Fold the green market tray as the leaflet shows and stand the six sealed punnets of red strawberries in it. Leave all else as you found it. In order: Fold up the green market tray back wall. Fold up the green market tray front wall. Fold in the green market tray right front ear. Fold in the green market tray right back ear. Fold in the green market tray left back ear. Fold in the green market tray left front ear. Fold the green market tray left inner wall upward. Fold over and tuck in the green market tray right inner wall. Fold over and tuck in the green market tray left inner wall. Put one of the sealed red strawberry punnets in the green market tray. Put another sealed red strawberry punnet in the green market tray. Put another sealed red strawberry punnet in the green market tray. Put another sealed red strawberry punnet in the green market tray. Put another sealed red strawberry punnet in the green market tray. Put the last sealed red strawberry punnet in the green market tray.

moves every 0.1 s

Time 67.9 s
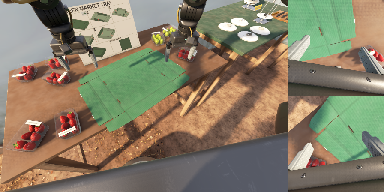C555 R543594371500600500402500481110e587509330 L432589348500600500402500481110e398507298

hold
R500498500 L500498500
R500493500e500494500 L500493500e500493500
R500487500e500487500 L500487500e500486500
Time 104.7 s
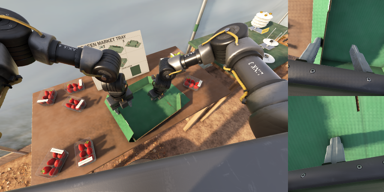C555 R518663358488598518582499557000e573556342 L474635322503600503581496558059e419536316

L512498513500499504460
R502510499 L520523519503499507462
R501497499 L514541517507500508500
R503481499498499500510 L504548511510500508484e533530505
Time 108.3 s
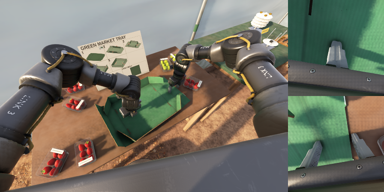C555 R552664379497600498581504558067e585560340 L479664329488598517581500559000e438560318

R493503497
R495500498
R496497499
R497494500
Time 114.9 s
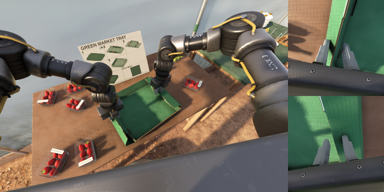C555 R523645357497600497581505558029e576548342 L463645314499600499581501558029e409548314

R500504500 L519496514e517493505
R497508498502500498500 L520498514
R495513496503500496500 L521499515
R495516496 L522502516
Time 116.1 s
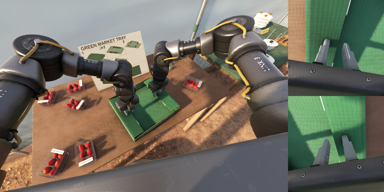C555 R521648355500600500581500558029e572550342 L480652326499600499581501558029e428553317

R501493501 L502504502
R500501500
R499508499
R498513498
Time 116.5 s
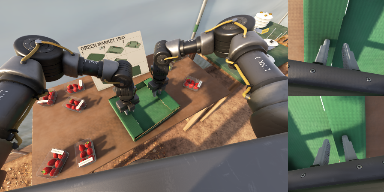C555 R520649355500600500581500558029e572550342 L480652326499600499581501558028e428553317

R498513499
R499510499
hold
hold
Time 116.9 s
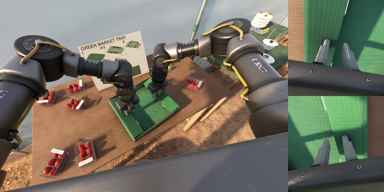C555 R520651355500600500581500558028e571552342 L480652326500600500581501558028e428553317

hold
Le502494501
Le508481501
Le514475500
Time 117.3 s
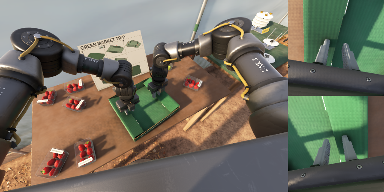C555 R520651355501600500581500558028e571552342 L480651326500600500581500558028e430549317

Le517471499
Le519473498
R502502502500500499472 L498501499500500500472e517478498
R506506504502500497500 L494504497498500503500e512491499
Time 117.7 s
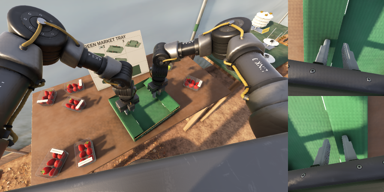C555 R520651355501600500581499558028e570552342 L480651326499600499581501558026e437538317

R508509506503499495500 L492506495496500505500e506506501
R506511504504499493500 L494510497495500506500e510512501
R503513502505500492500 L498512499495500507500e515516501
R503515501505500492500 L498514499495500508500
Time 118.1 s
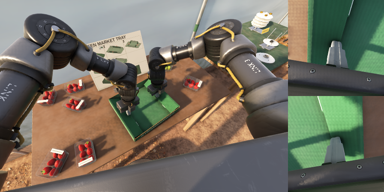C555 R522655357511599507580487558000e565553342 L478655325490599492580513558000e442542317

R505515503505500492500 L496515497495500508500
R506517504505500492500 L493517495494500508500e521513499
R508517505505500493500 L493515495495500507500e518511499
R508514506 L492513495497500504500e505512500
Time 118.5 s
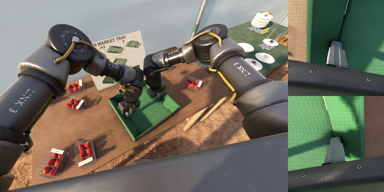C555 R524660358521597515578474557000e558557342 L476660323480597485578525557000e450547317

R509511506 L491511494e494511500
R509507506 L491507494e489507503
R511504507 L489503493e485506503
R514502510 L487501491e483504503
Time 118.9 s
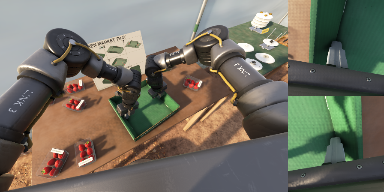C555 R526661360520597514578476558000e559558342 L474661321481597486579524557000e447549317

R518501512 L485500490e483504503
R521499514 L481499488e482504502
R524498516 L477499485e482504502
R526498516 L475500484e484507502
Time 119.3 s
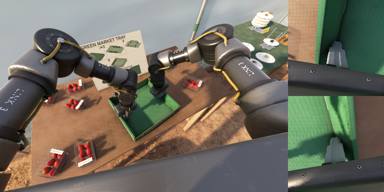C555 R528661361517598512578479559000e563557341 L471660319483598488579521557000e440550317

R524498514 L477501485e487506500
R518500511 Le494505500
R517501510
R516504509 L486506492
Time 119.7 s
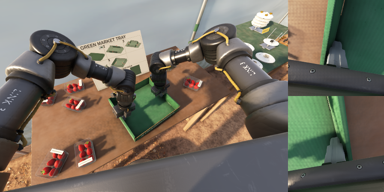C555 R529661362517598512578479559000e564556342 L470660318483598487579521557000e437551317

R514507508 L487509493e499513500
R513509507 L488511493e500515500
R512511506 L489511494
R512512506 L490512494
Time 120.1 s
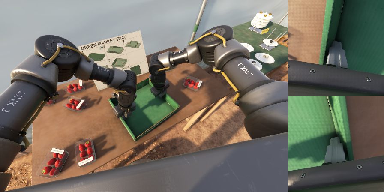C555 R529662363519597514578477558000e563558343 L470662320482597487579522557000e438554318

R512513506 L490512494
hold
hold
hold
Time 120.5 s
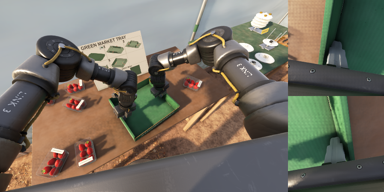C555 R529662363519597514578476558000e562558343 L470662320481597487579523557000e439554318

hold
hold
hold
hold
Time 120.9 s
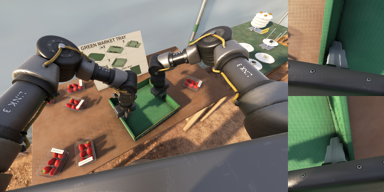C555 R529662363519597515578476558000e563558343 L470662320481597487579523557000e439554318

L503506503498499502500e504514499
L514498511499499501500e510511499
L516479513501499497500e500490501
R504503502 L512457509504500493500
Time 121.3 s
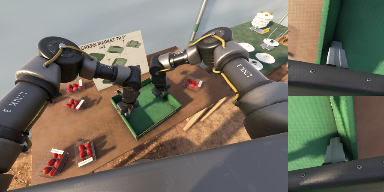C555 R532664363521597515578475557000e563559341 L475656322484598487579521558000e440555317

R490498492500500500500 L505444504506500491500
R478490483499500501500 L498442499506501491513
R477471484497499504500 L480456488502506492500
R487452493495500507500 L463474477497511493526
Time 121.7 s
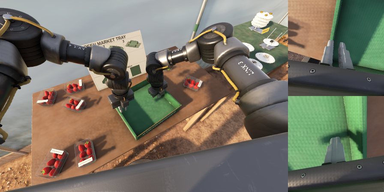C555 R525655358517598512578479558000e562556342 L471635320495600494584507554019e425538316

R497443498493500509500e530458501 L453491470494513495500e443489487
R505443502492499509519e534459497 L449501468492514497515
R523458512494496507500e542469494 L447505466491515497500
R540478521496493505538 L446506466491515497514
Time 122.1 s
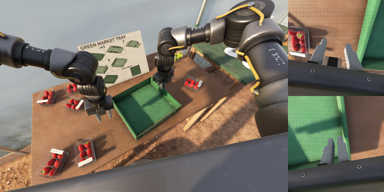C555 R530635361506600504578493562016e575540341 L450635306499599484593507535047e402535310

R551494527497490503500 L446505467491515497500
R556502530498490502534 L447505467492516498514
R556506530499490501500 L447505466492516498500
R555506529499490501524 L447505467492515498514e460502472
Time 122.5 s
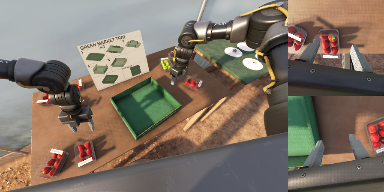C555 R553636373502600501568498573064e591539337 L427637292498596473599506512074e381537298

R554505528499490501500 L448504467492514497500e464501470
R553505527499490500517 L449504468492514498510e467500471
R547505525500491500500e510509497 L454504472493513498500
R542505522500492500510e508509498 L459503475494512498507
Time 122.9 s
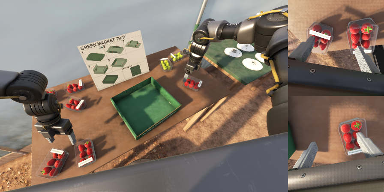C555 R574638385501600500558499582095e598541335 L407639279496593464600502492097e367538286

R536505518500494501500e504509499 L466503479495510498500
R528503515500495500500e499509501 L472502483496508499500
R516501508500497500500 L483501490497505500500
R505500503
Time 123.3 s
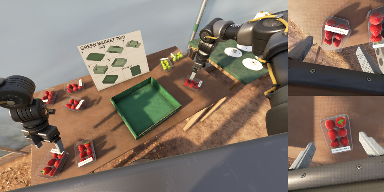C555 R584639390500600499552500585098e598545335 L397639273493591460598499482098e361538278

hold
hold
R500500500
hold
R500499499 L500500499
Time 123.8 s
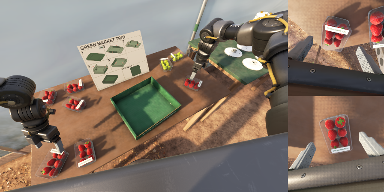C555 R583639390500600500552500585098e598545335 L397639273493591459598500482098e361538278

R500498498 L500500498
R500498498
hold
L500499499
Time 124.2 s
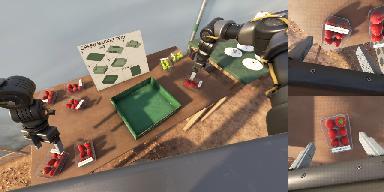C555 R583639389500600500552500585098e599544335 L397639273493591459598500482098e360539278

hold
L500501499
L498508487
L495516473
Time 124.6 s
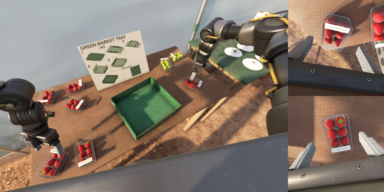C555 R583639389500600500552500585098e599544335 L397641269493591459598500482098e359540277

L493524469501501500500
L494530475e489532487
L497531486
L499527495
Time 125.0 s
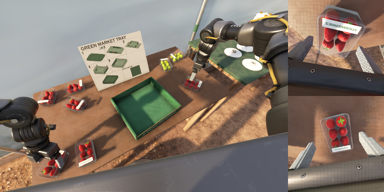C555 R584639390500600500552500585098e599545335 L395654261493591460598500482098e356552273

L500519500
L501510501500500500478
hold
hold
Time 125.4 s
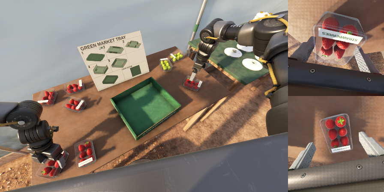C555 R583639389500600500552500585098e599545335 L395658260492591460598500481079e357556273

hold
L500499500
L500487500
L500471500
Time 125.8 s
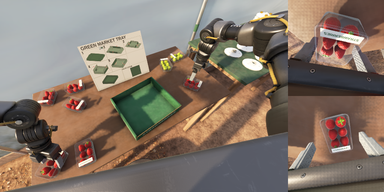C555 R583639389500600500552500585098e599545335 L395655260492591460598500481078e356555272

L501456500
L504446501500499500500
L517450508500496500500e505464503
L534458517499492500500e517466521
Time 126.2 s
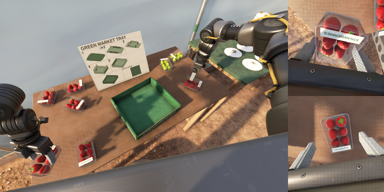C555 R584639390500600500552500585098e599545336 L400634263494592461599500485078e355541271

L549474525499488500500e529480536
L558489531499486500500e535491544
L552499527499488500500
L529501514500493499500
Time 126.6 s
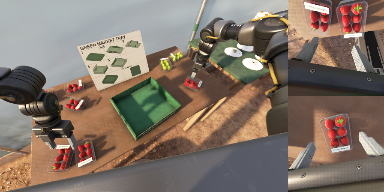C555 R583639389500600500552500585098e599544335 L420629274500591459600501502076e367535286

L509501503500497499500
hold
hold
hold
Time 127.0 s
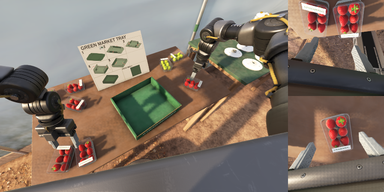C555 R584639390500600500552500585098e599544335 L421629274502591459600500504076e369535288

hold
L489507502500500500506
L476514504500500500513
L468518504
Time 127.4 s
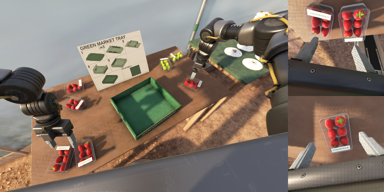C555 R583639389500600500552500585098e599544335 L415633275502591459600500504084e366537285

L467518504500500500516
L471516504
L478513504
L488508502
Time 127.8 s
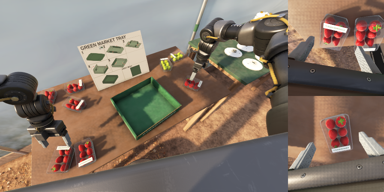C555 R583639389500600500552500585098e599544335 L404639277502591459600500504092e360541278

hold
hold
hold
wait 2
L501499500
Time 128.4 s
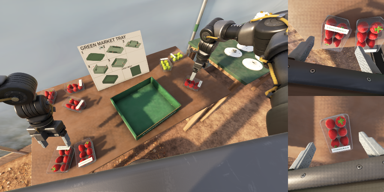C555 R583639389500600500552500585098e599544335 L403640277501591459600500504092e360542278

hold
hold
hold
L500509484500501500500
L500518470e493514492
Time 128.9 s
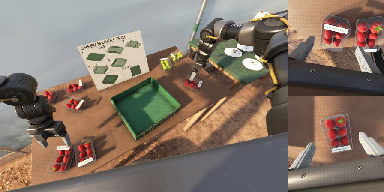C555 R583639389500600500552500585098e599544335 L404641275501591459600500503092e359543277

L499527467e493519493
L499531476e496525497
L499531487e498529497
L500526497e499527497
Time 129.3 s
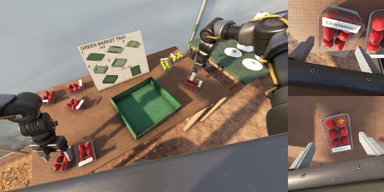C555 R583639390500600500552500585098e599544335 L404653265501591459600500503092e358553276

L500516500e500518498
L500508500
hold
hold
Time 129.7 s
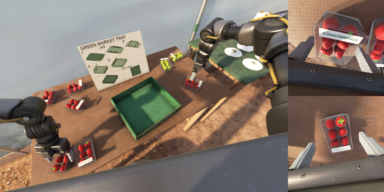C555 R583639389500600500552500585098e599544335 L403658264501591459600500503092e358558275

L501500500500500500483
hold
L500500500
hold
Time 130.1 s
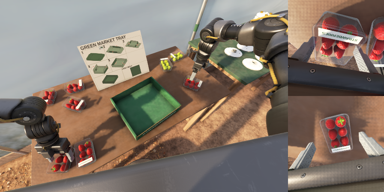C555 R583639389500600500552500585098e599544335 L404658264501591459600500503077e358558275

hold
hold
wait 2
L500484500
L500468500
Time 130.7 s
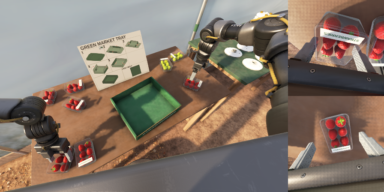C555 R583639389500600500552500585098e599544335 L404656264501591459600500503078e358556274

L501454501
L504448503
L514451514500497500500e507463506
L526459527500494500500
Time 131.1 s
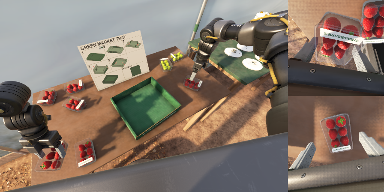C555 R583639390500600500552500585098e599545335 L406636267502592460600500505078e357543273

L537476539499491500500
L544490546499490500500
L546498548499489500500
L545500548500489500500
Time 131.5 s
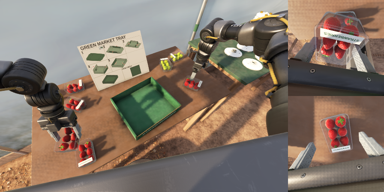C555 R583639389500600500552500585098e599545335 L422629285507591460598501518078e369538288

L545500547501489500500e537501533
L546499547501489500500e538500531
L546499548501489499500e541502528
L546500548500489499500
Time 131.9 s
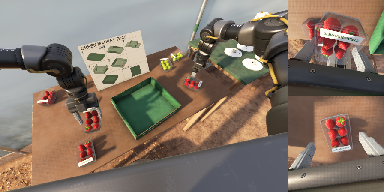C555 R583639389500600500552500585098e599544335 L442629305513591462594500534078e385539302

L544500547500489500500
L545499548501489500500
L543499547501489500500
L542500545501490500500
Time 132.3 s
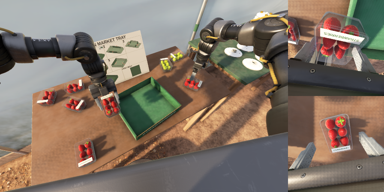C555 R583639389500600500552500585098e599544335 L460629325519591464588500548078e404541311

L538503541501491500500
L532508535501492500500
L521517523501494500500
L509524512
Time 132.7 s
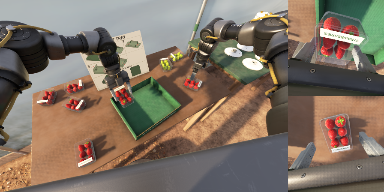C555 R583639389500600500552500585098e599544335 L474632339523591466582500558078e421545316

L501518505
hold
hold
hold
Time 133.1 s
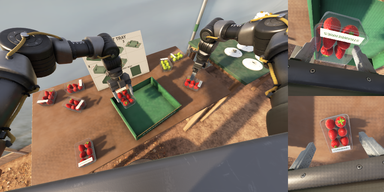C555 R583639389500600500552500585098e599544335 L475637341524591467581500558078e424548316

hold
hold
hold
L498500499
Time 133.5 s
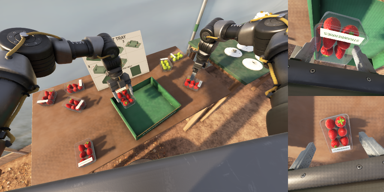C555 R583639389500600500552500585098e599544335 L474637341523592467581500558078e424548316

hold
hold
hold
R506514498 L500513500
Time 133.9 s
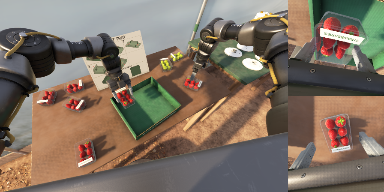C555 R583639389500600500552500585098e599544335 L474637341524592467581500558078e423548316

R510528496 L500527500499499500500
R510535496 L501535500
R507534499 L501534501
R503529499501500500500 L500529500
